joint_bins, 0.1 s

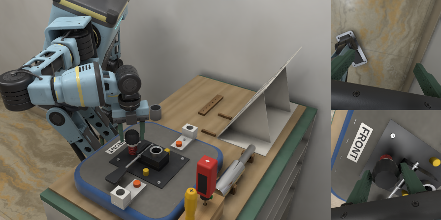R joints 116 109 -92 126 -90 92 -86, 275 -512 978, 0 0 -100, 97 24 0, 54. L joints 21 11 -119 24 -3 -18 92, -24 279 341, -4 9 -100, 50 87 6, 110. Torso joints 447. Base. Camera 448 -1388 1648, -6 84 -54, 100 7 0

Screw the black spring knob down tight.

124 128 131 128 128 127 86 125 128 128 128 128 128 128 128 255 128 128 128 128
